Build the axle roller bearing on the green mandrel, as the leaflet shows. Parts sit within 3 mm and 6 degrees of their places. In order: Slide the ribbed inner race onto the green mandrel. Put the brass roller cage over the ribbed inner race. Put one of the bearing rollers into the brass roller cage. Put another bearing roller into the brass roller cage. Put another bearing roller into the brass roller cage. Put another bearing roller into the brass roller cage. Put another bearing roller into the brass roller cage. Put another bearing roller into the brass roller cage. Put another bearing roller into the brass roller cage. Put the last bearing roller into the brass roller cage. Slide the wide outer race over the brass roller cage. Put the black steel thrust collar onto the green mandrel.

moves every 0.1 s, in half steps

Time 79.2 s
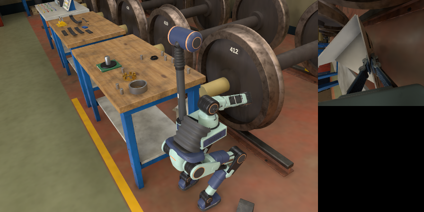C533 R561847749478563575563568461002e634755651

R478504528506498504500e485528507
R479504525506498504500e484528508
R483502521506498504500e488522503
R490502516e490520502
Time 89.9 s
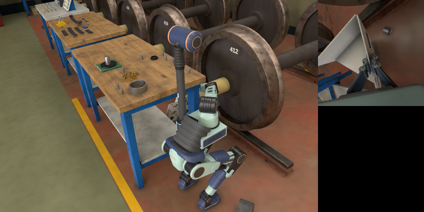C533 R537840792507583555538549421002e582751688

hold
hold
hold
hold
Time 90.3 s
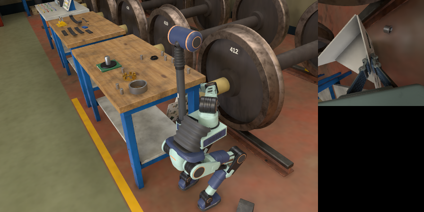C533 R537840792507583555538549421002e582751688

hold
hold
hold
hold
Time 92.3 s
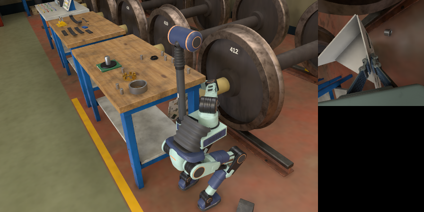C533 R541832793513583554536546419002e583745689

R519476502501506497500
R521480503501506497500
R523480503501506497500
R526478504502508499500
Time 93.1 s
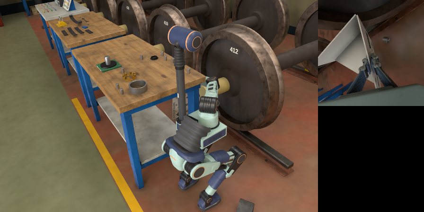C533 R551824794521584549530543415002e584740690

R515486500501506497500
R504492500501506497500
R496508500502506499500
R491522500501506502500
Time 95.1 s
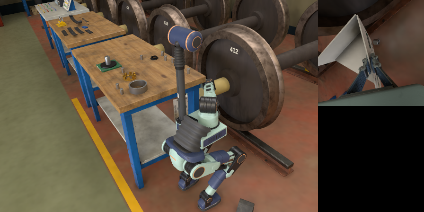C533 R553833789526590534518530407002e577745691

hold
hold
hold
Re504510500
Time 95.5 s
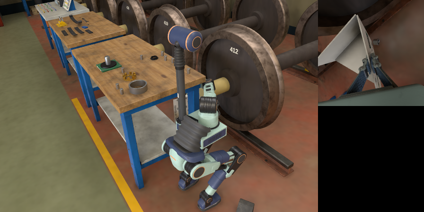C533 R553833789526590534518530406002e576745691

Re501520497
Re502524495
Re501532493
Re505540491
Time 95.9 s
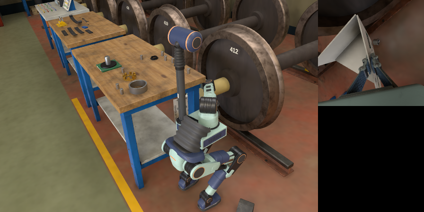C533 R553833789526590534518530406002e577746691

hold
hold
hold
hold
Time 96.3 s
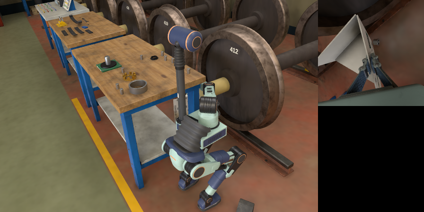C533 R553833789526590534518530406002e577751689

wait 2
R500498500
R502498499500500500500
hold
R501496497500500500500
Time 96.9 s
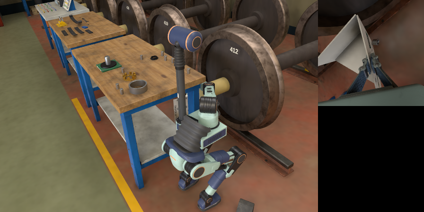C533 R554833788526591533518529406002e577751689

R501496497500500500500
R503496497
R503496497500500500500
R503494497497500499500
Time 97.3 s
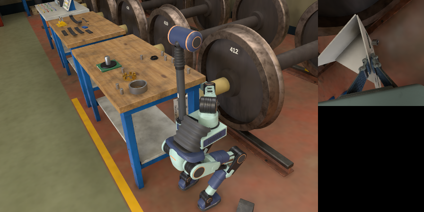C533 R554832788526591532519528406002e578751689

R503494497
R502494495496500500500
R502496495
R500494496496502500500
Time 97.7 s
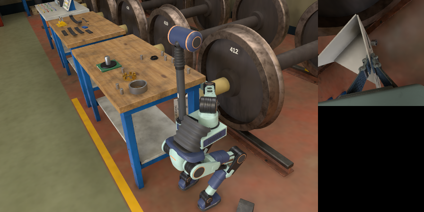C533 R555831787526592530519526405002e577750690

R500494496
R502494495496500500500
R504494494
R502494495
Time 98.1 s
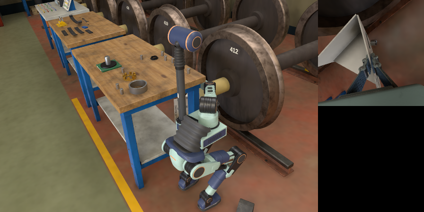C533 R555830786525592529519525405002e578749690

R502494495495502498500
R501494493493502499500
R501494493
hold
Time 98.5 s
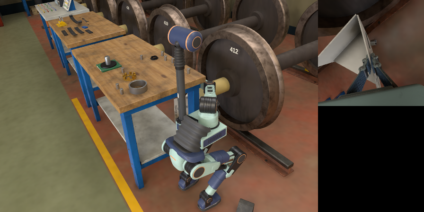C533 R555829785525593527519523404002e578749690

hold
hold
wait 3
R499496498
R500496496497500497500
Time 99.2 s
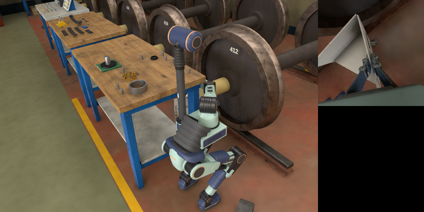C533 R555829785525593527519523405002e578749690

R500494496
R500494496495502498500
R499494494
R500494491
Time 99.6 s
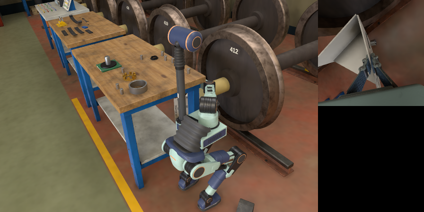C533 R554828785526593527519522404002e578748690

R501494493493502499500
R499494494
R496494491493500499500
R498492492495500498500
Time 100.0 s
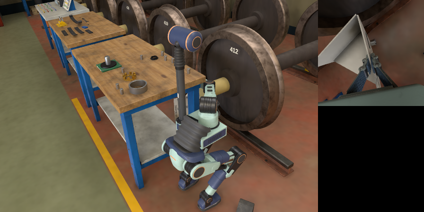C533 R554827783526594524519519404002e578747690

R498492492
R498494492495502498500
R501494493
R498496492495500498500
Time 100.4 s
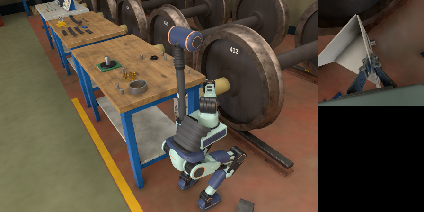C533 R554826782526594522520517403002e578747690

R498496492495500498500
R498496492495500498500
R500498491493500499500
R500500491
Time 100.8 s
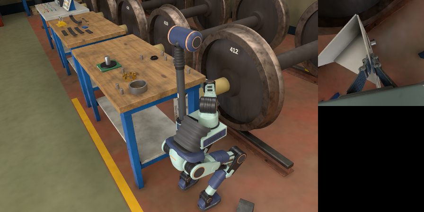C533 R554826780527594520521515403002e578746690

R498498492
R499498494495500498500
R499500494493500499500
R501502493
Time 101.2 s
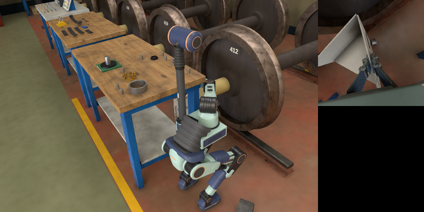C533 R553825779527594520521514403002e578746690

R500498500500500500500
hold
hold
hold
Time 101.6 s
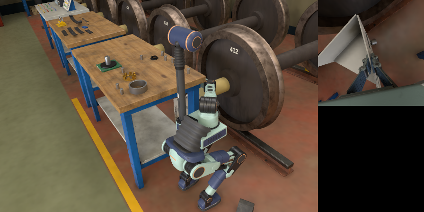C533 R553825779527594520522514403002e578746690

R500500500
hold
hold
Re497512499
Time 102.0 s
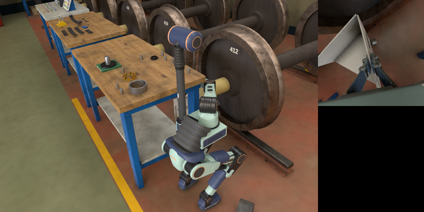C533 R553825779527594520522514403002e578746690

Re497524495
Re494526496
Re494522496
hold
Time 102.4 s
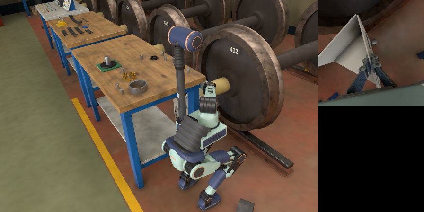C533 R553825779527594520522514403002e578751689

hold
hold
R500496500
R500494500
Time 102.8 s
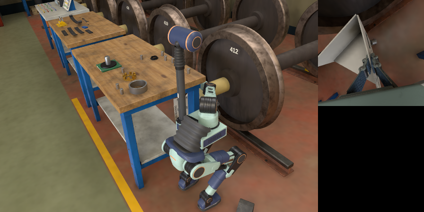C533 R553825779527594520522514403002e578751689

R500492500497502499500
R500492500
R500492500
R500492500497498499500
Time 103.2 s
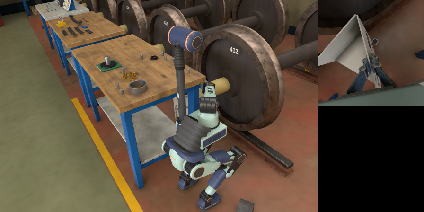C533 R554824779528594518521513403002e576750690

R500492500
R500490500500500500500
R500492500
R500494500
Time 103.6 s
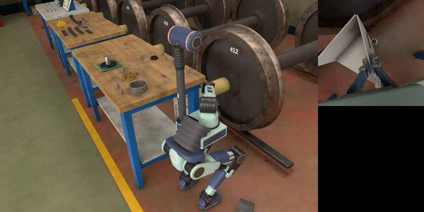C533 R554822779528595517521511403002e575749690

R498496501500500500500
hold
hold
hold
hold
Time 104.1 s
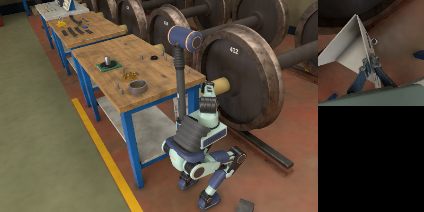C533 R553822779528595516521510403002e575749690

R505500502502498499500
R509504505504498500500
R510508508
R510510507503498501500
